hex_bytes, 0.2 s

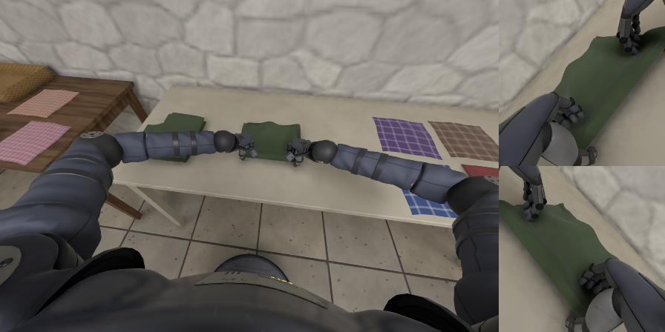R 190 574 446, -2 99 10, -21 -11 97, 53, tips 15 14 124, 21 81 125, 4 82 125, -12 81 122, -27 82 109. L -14 574 473, 5 99 9, -47 10 -88, 49, tips 16 -18 124, 21 -82 126, 4 -83 125, -13 -81 122, -27 -83 109. Base. Head 8 55. Camera 1393, 0 82 57, 100 0 0

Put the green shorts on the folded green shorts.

80582C7FA7F280280185280786C7FB8007E08048007E68008017C38008017BD8018047E98028008008008567FA7C77FD80084180180084580080181C8008048357FC800800800800800
